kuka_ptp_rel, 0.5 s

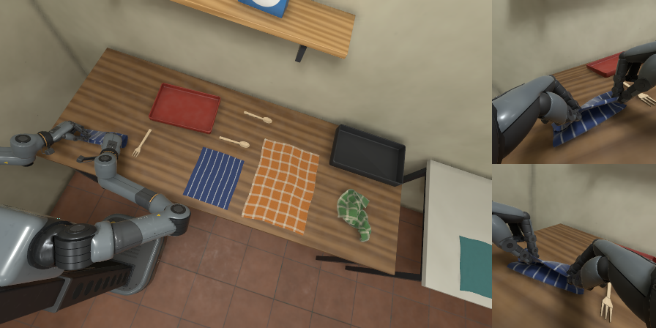R joints 32 52 -74 124 -8 -53 104, 482 8 73, 17 43 -88, 98 5 22, 0, tips 16 40 124, 24 50 125, 6 48 125, -14 43 56. L joints 29 77 -73 128 -17 -36 119, 484 116 77, 21 -42 -88, -97 2 -25, 0, tips 16 -38 125, 24 -50 125, 6 -48 125, -14 -43 56. Torso joints 707. Base. Camera 160 -585 1146, 35 -2 -94, 24 -96 11

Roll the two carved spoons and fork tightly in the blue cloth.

R: PTP_REL {A1 -1.15, A2 0.33, A3 -0.27, A4 0.94, A5 -3.34, A6 -0.47, A7 0.81}
L: PTP_REL {A1 -2.42, A2 0.16, A3 1.12, A4 0.85, A5 -4.08, A6 -0.78, A7 1.51}
